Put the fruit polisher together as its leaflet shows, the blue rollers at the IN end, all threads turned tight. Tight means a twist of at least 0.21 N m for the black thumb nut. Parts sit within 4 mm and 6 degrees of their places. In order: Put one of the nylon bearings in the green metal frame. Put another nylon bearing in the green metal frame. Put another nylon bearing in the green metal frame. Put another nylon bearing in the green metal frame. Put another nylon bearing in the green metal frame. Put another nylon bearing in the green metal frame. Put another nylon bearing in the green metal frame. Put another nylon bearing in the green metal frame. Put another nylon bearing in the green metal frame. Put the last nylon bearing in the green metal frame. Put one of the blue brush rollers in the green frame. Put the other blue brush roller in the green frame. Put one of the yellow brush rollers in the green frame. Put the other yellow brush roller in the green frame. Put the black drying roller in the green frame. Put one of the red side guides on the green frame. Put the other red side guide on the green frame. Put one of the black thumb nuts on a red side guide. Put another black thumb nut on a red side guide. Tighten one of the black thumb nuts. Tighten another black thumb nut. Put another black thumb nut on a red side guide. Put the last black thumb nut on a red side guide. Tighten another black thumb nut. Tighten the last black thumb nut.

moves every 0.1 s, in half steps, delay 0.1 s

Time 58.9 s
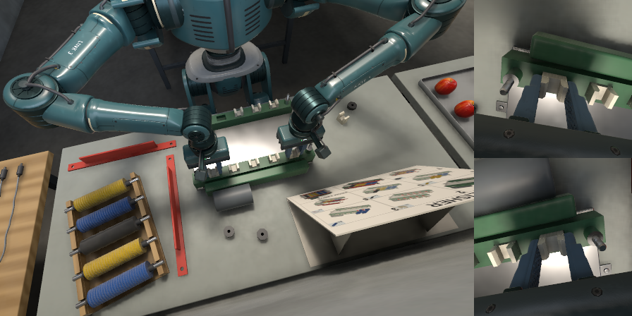C562 R471654317502600492403500476029e397580324 L530655333500600501403501477029e591575369

hold
L500504500
hold
L500504500502500499510
L500504500502500499509
hold
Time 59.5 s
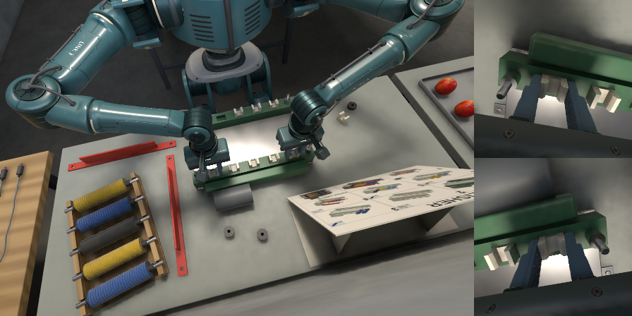C562 R471655317502600492403500476029e397581324 L530656333500600501403500477033e591576368

hold
L500496500
L500478500e505482504
L502456499500502500508e506472508
L505432502500504500500e513466516
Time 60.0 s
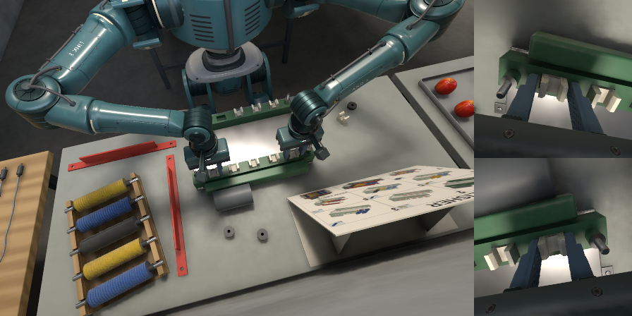C562 R471655317502600492403500476029e397581324 L530655333500600502403501477038e591575369

L513422512501510502500e517464525
L535442529501526502500e537474546
L560474550498544501500e553488569
L586494571498562501500
L601500583500574500500
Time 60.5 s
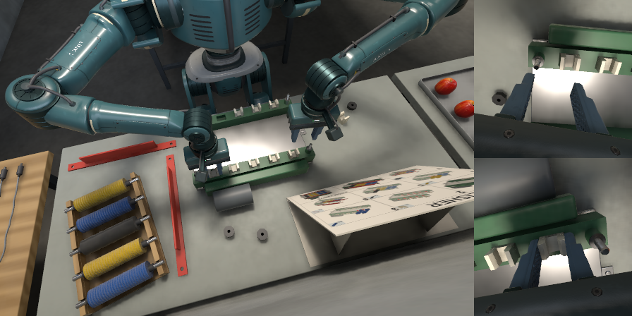C562 R471655317502600492403500476029e397581324 L537640339500600501400500496046e599568379

L608506588500578500500
L606516589499580498500
L606542587501578497500
L599566584501574497500
L579570567502560499500
